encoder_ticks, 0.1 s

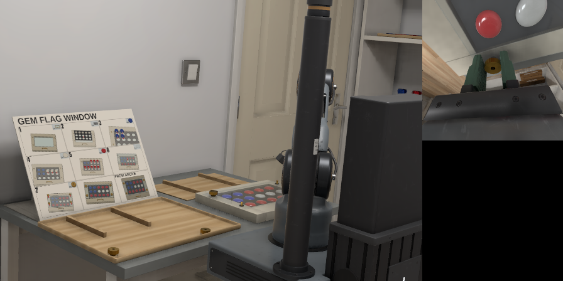R joints 52 46 79 0 55 -135, 398 -427 53, 0 0 -100, 99 -12 0, 25. Torso joints 471. Base. Camera -876 1196 561, 72 -67 -18, -67 -74 7
2636,2572,2950,2049,2672,515,25,471,0,0,2048

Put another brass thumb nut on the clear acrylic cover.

2635,2573,2949,2049,2672,515,40,471,0,0,2048
